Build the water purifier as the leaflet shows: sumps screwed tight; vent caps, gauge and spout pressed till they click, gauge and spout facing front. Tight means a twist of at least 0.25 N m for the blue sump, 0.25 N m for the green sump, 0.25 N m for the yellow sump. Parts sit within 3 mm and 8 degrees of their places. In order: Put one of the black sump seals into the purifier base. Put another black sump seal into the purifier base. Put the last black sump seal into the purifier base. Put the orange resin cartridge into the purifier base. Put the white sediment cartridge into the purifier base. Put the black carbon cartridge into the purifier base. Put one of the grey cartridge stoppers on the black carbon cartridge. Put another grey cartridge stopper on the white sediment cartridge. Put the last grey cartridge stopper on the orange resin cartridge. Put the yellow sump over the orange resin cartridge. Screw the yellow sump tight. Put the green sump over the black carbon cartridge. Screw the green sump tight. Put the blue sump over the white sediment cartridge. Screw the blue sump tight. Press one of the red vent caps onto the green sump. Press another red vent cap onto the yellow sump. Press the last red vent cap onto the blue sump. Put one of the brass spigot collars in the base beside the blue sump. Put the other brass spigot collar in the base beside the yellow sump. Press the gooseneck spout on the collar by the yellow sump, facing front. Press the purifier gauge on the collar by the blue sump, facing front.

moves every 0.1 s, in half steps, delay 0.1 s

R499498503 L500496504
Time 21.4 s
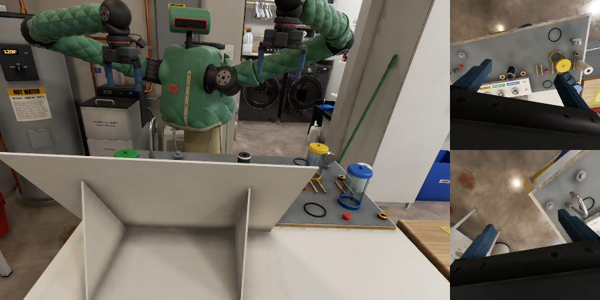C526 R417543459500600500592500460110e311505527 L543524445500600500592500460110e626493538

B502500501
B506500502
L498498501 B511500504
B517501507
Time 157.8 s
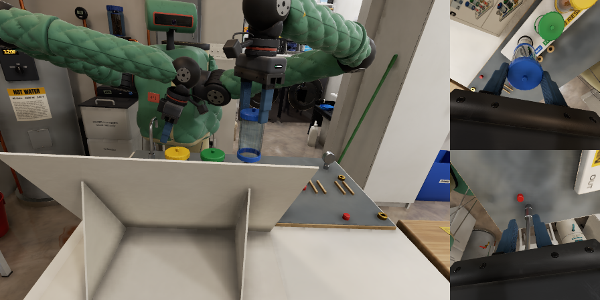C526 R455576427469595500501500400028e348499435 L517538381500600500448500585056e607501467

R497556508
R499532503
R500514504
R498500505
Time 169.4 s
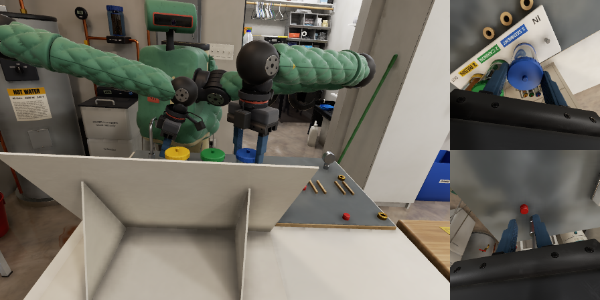C526 R454588429469595500501500400028e348506433 L517564381501600500563499422056e611515464

L497496503501606502500
L497496503503606501500
L497496503503606501500
L497496503502602499500e498510490
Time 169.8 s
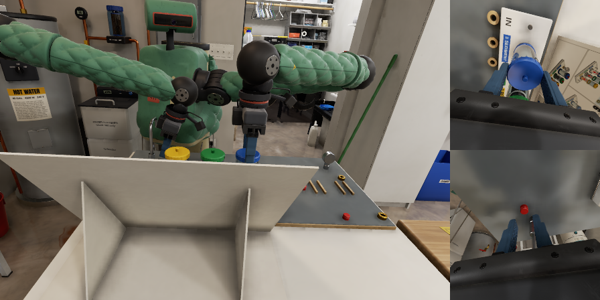C526 R454588429469595500501500400028e348505433 L517564381500600499479499402056e612517464

L497496503502602499500
L497496503502604499500
L497496503502606499500
L497496503502604499500e495506489
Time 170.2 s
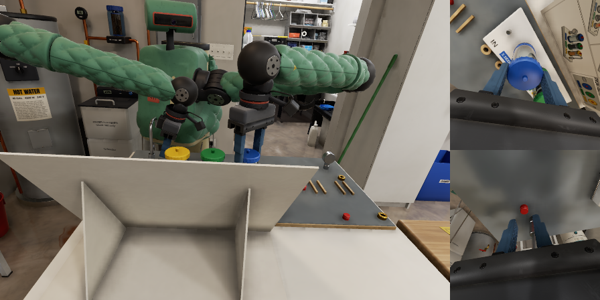C526 R454588429469595500501500400028e348505433 L517564380500600499422499438056e612519463

L497496503502600499500
L497496503502584499500
L497496503502562499500
L497496503500536500500
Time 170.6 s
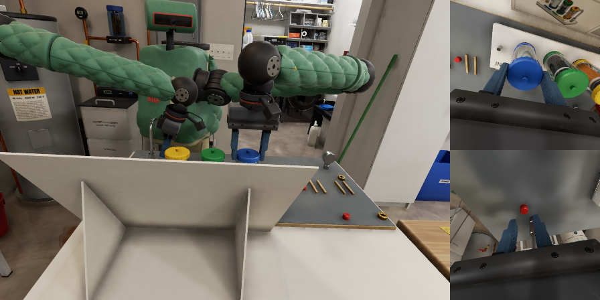C526 R454588429469595500501500400028e348505433 L517564380499600500400499505056e612520463

hold
hold
hold
L499496503499500498510
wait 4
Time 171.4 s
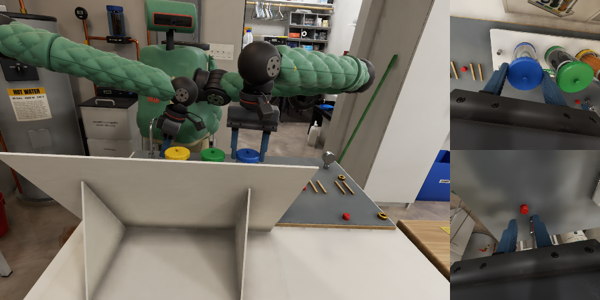C526 R454588429469595500501500400028e348506433 L517564380499600500401499511056e612520463

hold
hold
hold
L497496503500482500500e496504491
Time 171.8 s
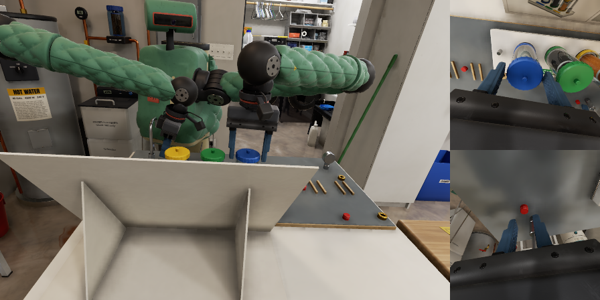C526 R454588429469595500501500400028e348506433 L517564380500600500401500511066e612520463

L497496503500452500500
L499496503500424500500
L499496503500404500500
L499496503500394500500e495498493
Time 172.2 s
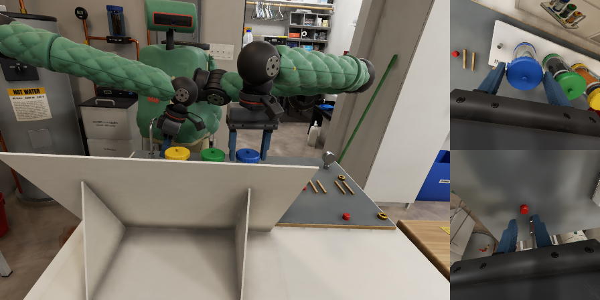C526 R454588429469595500501500400028e349505433 L517564380500600500405500469066e612519463

L500498504500392500500
L500498504500390500500
L497496503500390500500e496492495
L497496503499390498500
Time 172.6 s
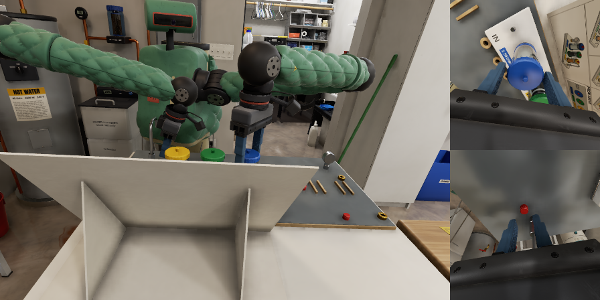C526 R454588429469595500501500400028e349506433 L517564381500600500449500414066e612518464

L499496503499390498500
L499494503500388500500e492492492
L497496503500390500500
L497498503500390500500
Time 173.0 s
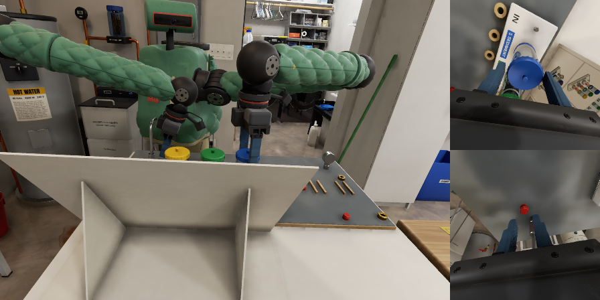C526 R454588429469595500501500400028e349506433 L517564381500600500530500405066e612517464

L497496503500388500500e496492495
L499496503500388500500
L499496503500390500500e495494493
L499494503500388500500
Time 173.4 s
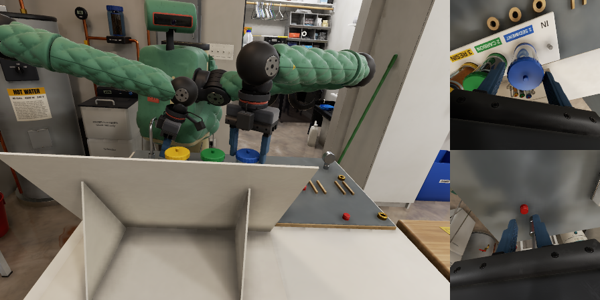C526 R454588429469595500501500400028e349506433 L517564381501600500591500458066e611515464

L499498503500392500500
L497496503500390500500e493490494
L497496503500388500500
L499498503500396500500
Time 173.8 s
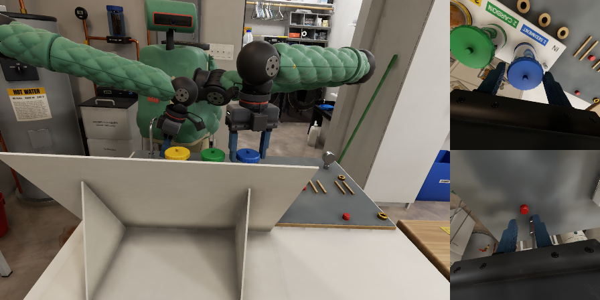C526 R454588429469595500501500400028e349505433 L517564381500600501592500539066e611513464

L499496503500414500500e493492494
L499496503500436500500
L499496503499464498500
L497496503499484498500
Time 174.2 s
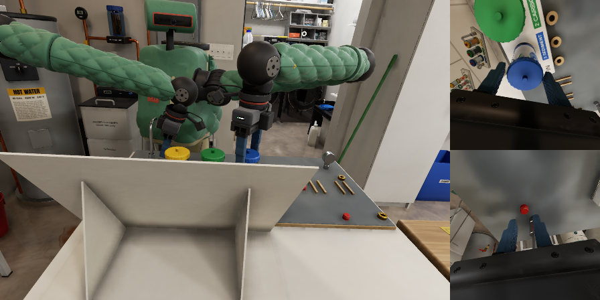C526 R454588429469595500501500400028e349506433 L517564381500600501549499587066e610511465

L497496503
hold
L499496503500500500460
L499496503500500500460
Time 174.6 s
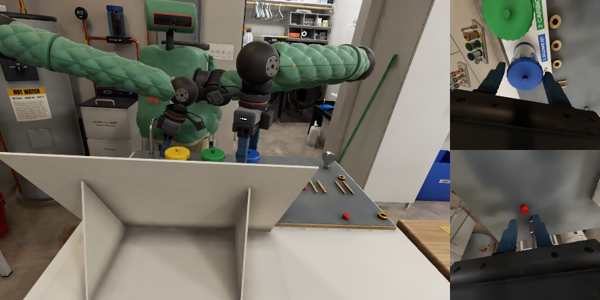C526 R454588429469595500501500400028e349506433 L517564381500600501543499590066e610510465

L499496503500500500460
L499496503498500501490
L499496503498500501490
L499496503500500500490
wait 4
L497496503500526500500
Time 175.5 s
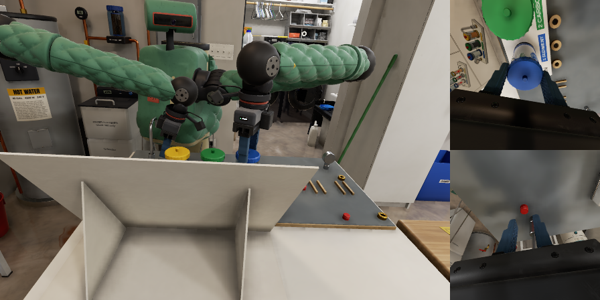C526 R454588429469595500501500400028e349506433 L517564381500600501543499590056e610510465

L497496503500552500500e498508490
L497496503500576500500
L499496503500596500500
L499496503501602502500e498512490
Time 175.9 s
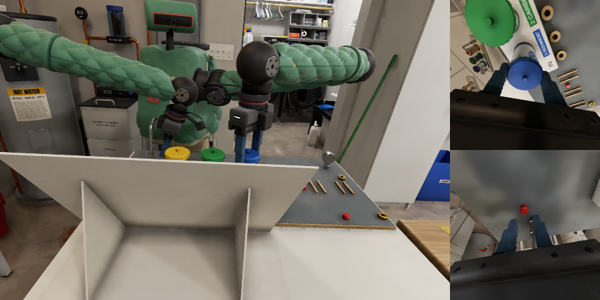C526 R454588429469595500501500400028e349505433 L517564381501600501572499570056e610512465

L497496503501604502500
L497496503501604502500
L497496503501604502500e498510490
L497496503501604502500
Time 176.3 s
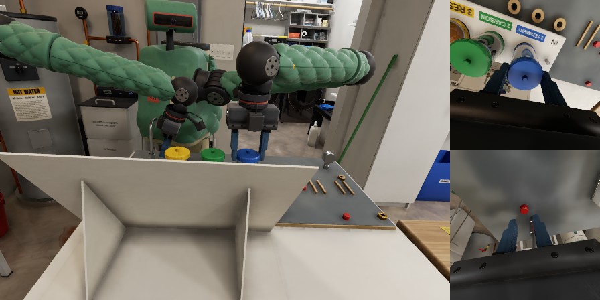C526 R454588429469595500501500400028e348506433 L517564381501600500600499500056e611513464

L497496503501606502500
L497496503501606502500e496508491
L497496503501604502500
L497496503503604501500e498510490
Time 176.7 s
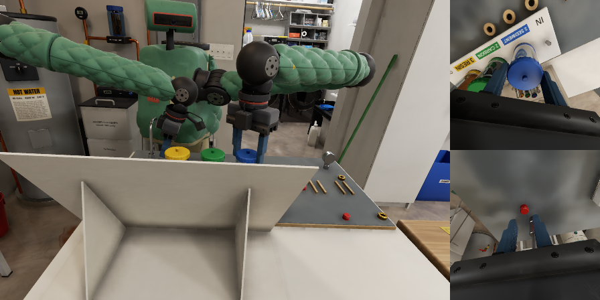C526 R454588429469595500501500400028e348506433 L517564381501600499563499422056e611516464

L497496503503602501500
L497496503503606501500
L497496503502606499500e495508489
L497496503502604499500
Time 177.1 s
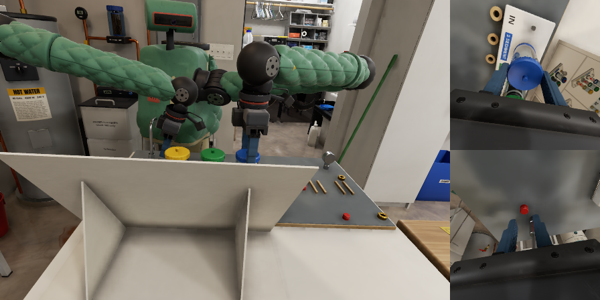C526 R454588429469595500501500400028e348505433 L517564381500600499490499401056e612518464

L497496503502606499500
L497496503502604499500
L497496503502604499500e495506489
L497496503502604499500
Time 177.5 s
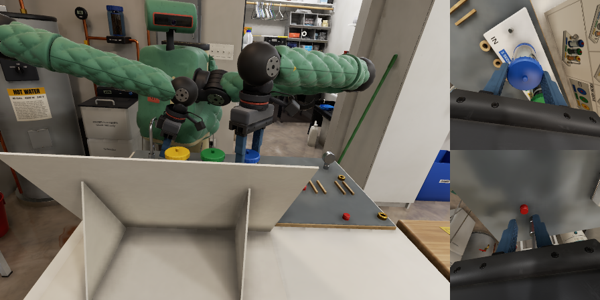C526 R454588429469595500501500400028e348506433 L517564380500600499422499437056e612519463

L497496503502602499500
L497496503502584499500
L497496503502564499500e494506487
L497496503502534499500
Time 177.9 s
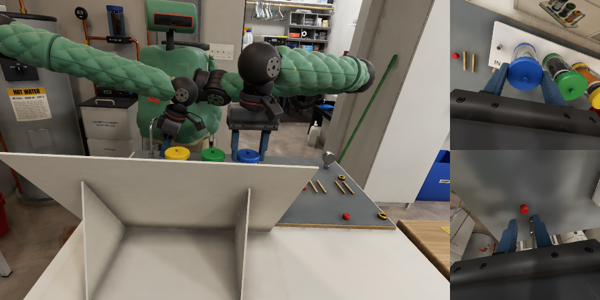C526 R454588429469595500501500400028e348506433 L517565380499600500400499495056e612520463

hold
hold
L497496503499500498511
hold
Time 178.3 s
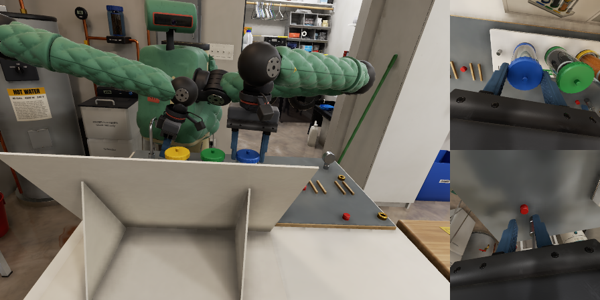C526 R454588429469595500501500400028e348505433 L517565380499600500401499511056e612521463

hold
hold
L499496503502494499500
L501498502502468499500
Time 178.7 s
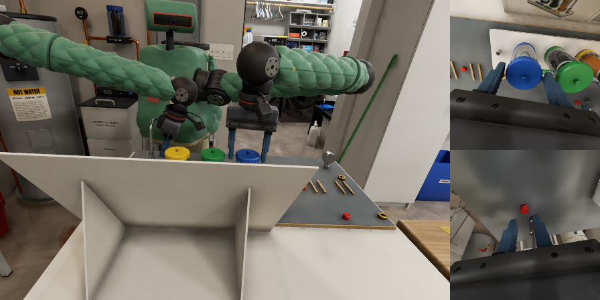C526 R454588429469595500501500400028e348505433 L517564381500600500400500510067e612521462

L501498502500438500500
L500496504500414500500
L498494505500398500500e496496495
L497496503499390498500
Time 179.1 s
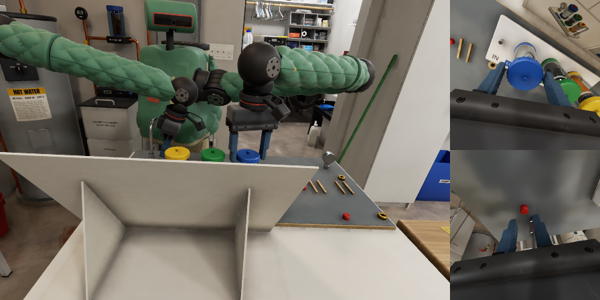C526 R454588429469595500501500400028e349506433 L517564381500600500408500461067e612519463

L499498503499386498500
L499496503500390500500e496494495
L499496503500388500500
L499496503500388500500e495494493
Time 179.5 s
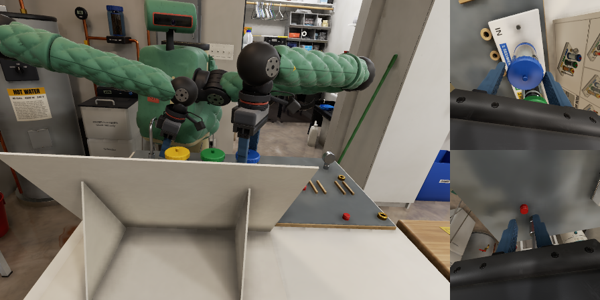C526 R454588429469595500501500400028e348506433 L517565381500600500477500403067e612518463

L497496503500388500500
L497496503500392500500e496492495
L499496503499390498500
L499496503499388498500e496492495
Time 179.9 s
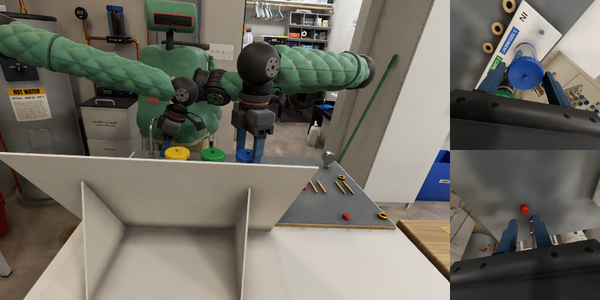C526 R454588429469595500501500400028e349505433 L517565381500600500549500413067e612517464

L497496503500390500500
L497496503500390500500
L499496503500390500500e492492492
L499496503500388500500
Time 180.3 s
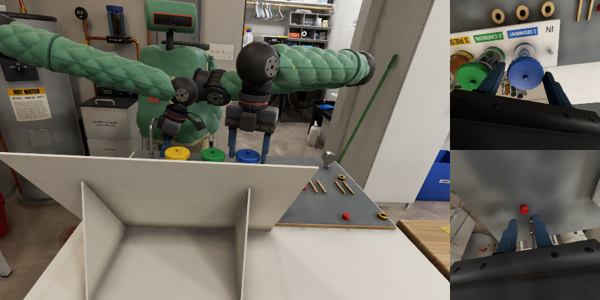C526 R454588429469595500501500400028e349506433 L517564381501600500598499478067e611514464

L499496503500390500500
L497496503500390500500e493490494
L497496503500392500500
L499496503500406500500
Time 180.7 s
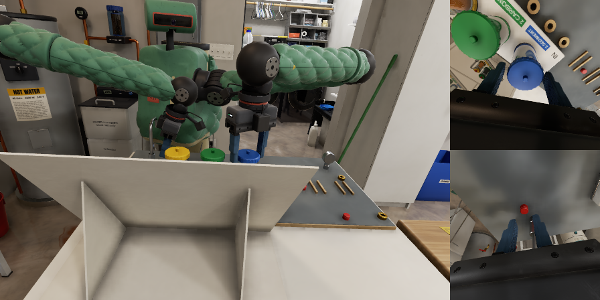C526 R454588429469595500501500400028e349506433 L517565381500600501582499557067e611512464

L499496503500422500500e495494493
L499496503500450500500
L499496503499476498500
L499496503499490498500
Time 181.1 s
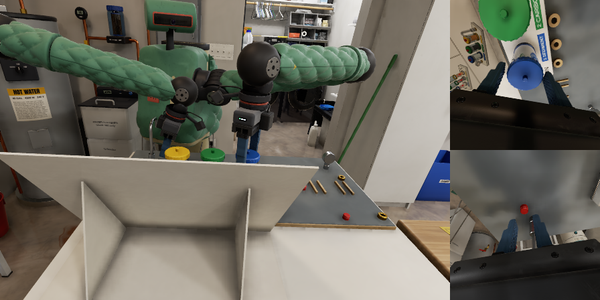C526 R454588429469595500501500400028e349505433 L517564381500600501544499590067e610511465

hold
hold
L497496503498502501460
L497496503498502501460
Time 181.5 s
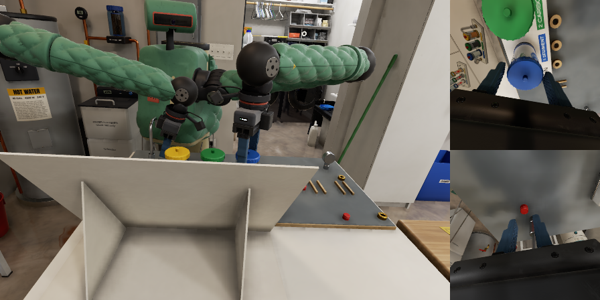C526 R454588429469595500501500400028e349505433 L517564381500600501543499590067e610511465

L499496503500500500460
L499498503500500500490
L499498503500500500490
L499498503500500500490
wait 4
L499498503500528500500
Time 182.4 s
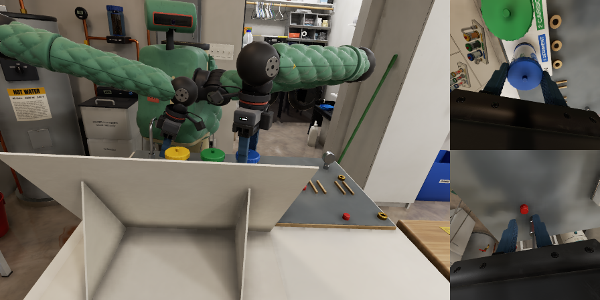C526 R454588429469595500501500400028e349505433 L517564381500600500543500590056e611511465

L499498503500560500500
L499498503500584500500e494510487
L499498503500600500500
L499498503500608500500
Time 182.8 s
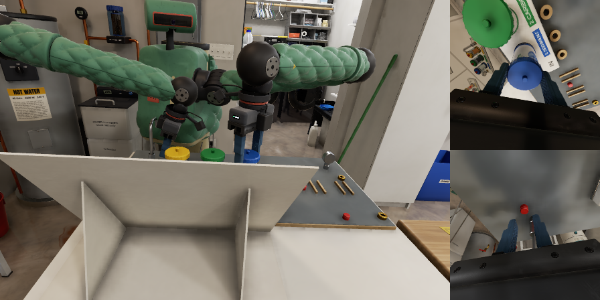C526 R454588429469595500501500400028e349506433 L517564381500600500580500560056e611513465

L498498501500612500500e497510488
L498498501500612500500
L498498501500612500500
L496498502500610500500e499510492
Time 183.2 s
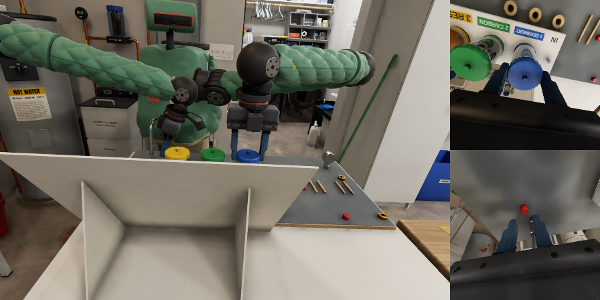C526 R454588429469595500501500400028e349505433 L517565381500600500600500490056e611514464

L496498502500610500500
L496498502500612500500
L496498502500610500500e499508492
L496498502500612500500
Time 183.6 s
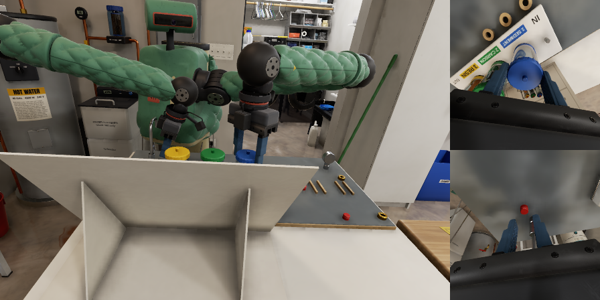C526 R454588429469595500501500400028e348506433 L517565381500600500561500420056e611516464

L496498502500612500500
L497498503500612500500e496508491
L497498503500610500500
L497498503500610500500e499512492
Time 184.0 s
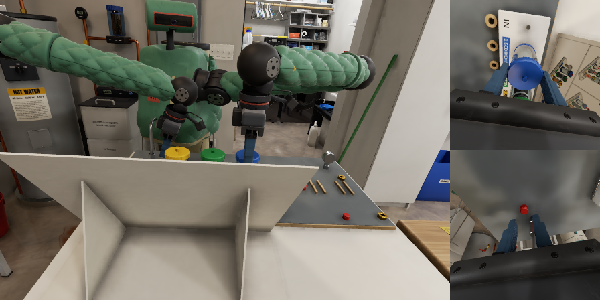C526 R454588429469595500501500400028e348506433 L517565381500600500480500402056e612518463

L495498504500612500500
L495498504500610500500
L495498504500608500500e496506491
L497498503500594500500
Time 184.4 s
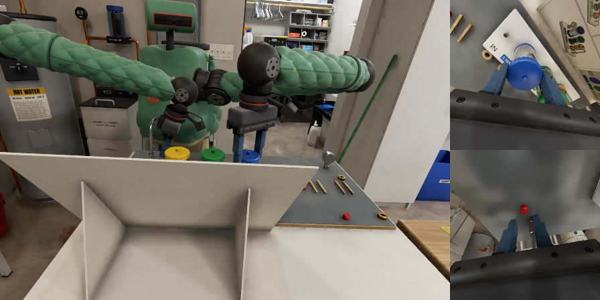C526 R454588429469595500501500400028e348505433 L517565380500600500410500457056e612520463

L497498503500574500500
L497498503500550500500
L497496503500536500500
L497496503500524500500
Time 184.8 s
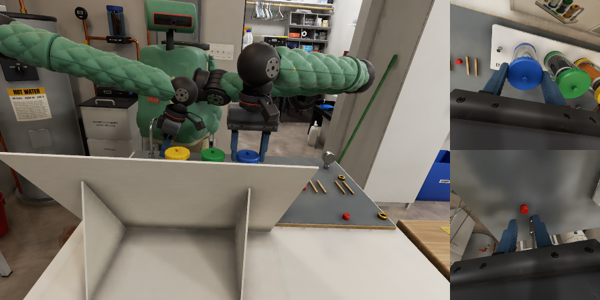C526 R454588429469595500501500400028e348505433 L517565381500600500400500500057e612520463

hold
hold
L497496503500510500511
hold
L497496503500508500500
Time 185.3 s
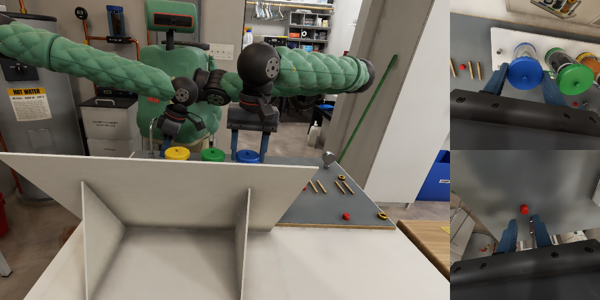C526 R454588429469595500501500400028e348506433 L517565381500600500400500507056e612520463

hold
L499494503
L499480503
L502460504500498500500e494498492
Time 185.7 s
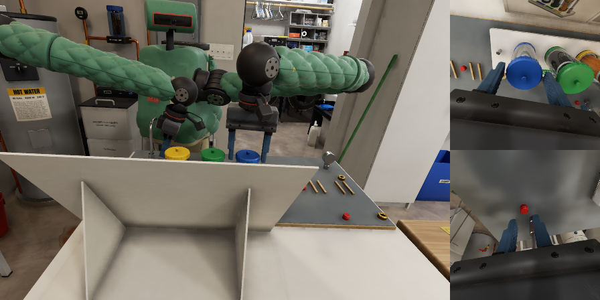C526 R454588429469595500501500400028e348506433 L517564381500600500401500510067e612519463

L517438510500484500500
L537430519500468500500
L562446532500454500500
L585478540500442500461
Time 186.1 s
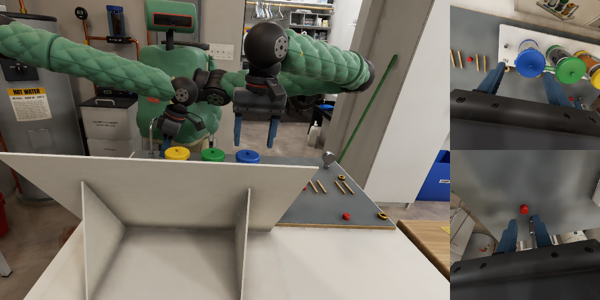C526 R454588429469595500501500400028e349506433 L521554382500600500400500498067e613520466

L594508542500432500500
L592524541502424499500
L587536541502420499500
L585546540501414497500
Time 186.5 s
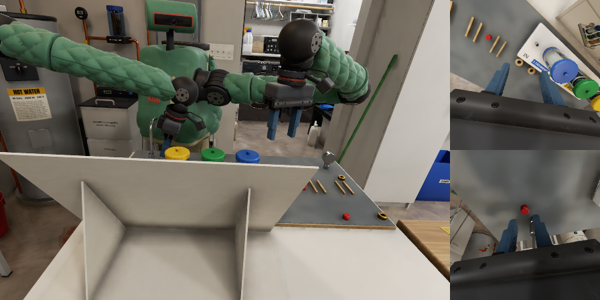C526 R454588429469595500501500400028e349506433 L540554391499600500413499451042e622535479

L579558538501414497500
L569568534501420497500e516586556
L558582528501428497500e510576554
L544588522500438500500e508566553
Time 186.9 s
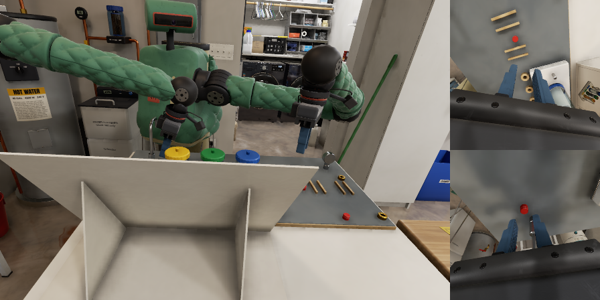C526 R454588429469595500501500400028e348506433 L559569399500600500465500406028e628561495

R498498501 L526582515500452500500
L515572511501464497500
L504548505499478498500
L502532504500488500500
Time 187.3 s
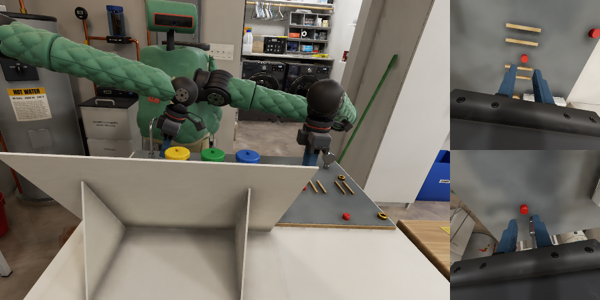C526 R454588429469595500501500400028e348506433 L565586401500600500497500400028e628570503

L500514504500494500500
L499502503
hold
hold
